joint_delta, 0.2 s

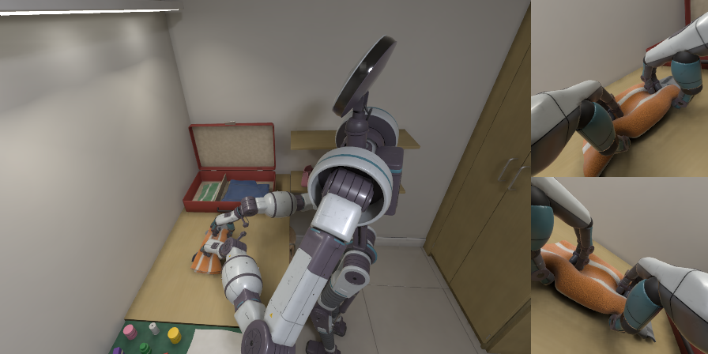R joints 23 12 -41 98 0 -53 25, 635 85 30, 24 10 -96, 89 38 26, 46, tips 21 22 153, 30 91 155, 6 86 155. L joints 21 51 -48 113 -1 -48 77, 584 216 32, 26 -18 -95, -96 -11 -24, 43, tips 22 -25 153, 30 -88 155, 6 -90 154. Torso joints 569. Base. Camera -62 822 1056, 39 -73 -56, -90 -44 -6

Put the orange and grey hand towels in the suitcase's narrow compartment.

R503496500492497504500491t500505500i500495500m500495499 L509499498496513497492480t499497500i500507499m500504500 B500500500
